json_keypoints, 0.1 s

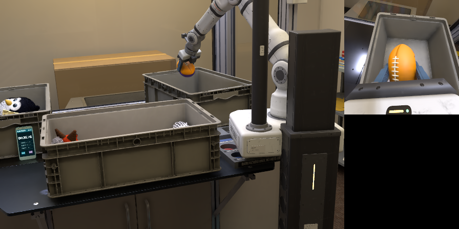R 708 354 259, 60 23 -77, 49 -86 12, 62. Base. Camera -1403 472 626, 96 -2 -28, -3 -100 -5
{"arm": {"points": [636.3, 326.8, 351.3, 687.6, 390.0, 254.0, 727.9, 319.0, 263.9]}, "base": [0.0, 0.0, 0.000]}

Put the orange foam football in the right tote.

{"arm": {"points": [683.3, 295.3, 347.4, 742.8, 356.4, 254.6, 776.2, 287.4, 262.6]}, "base": [0.1, 0.0, 0.000]}
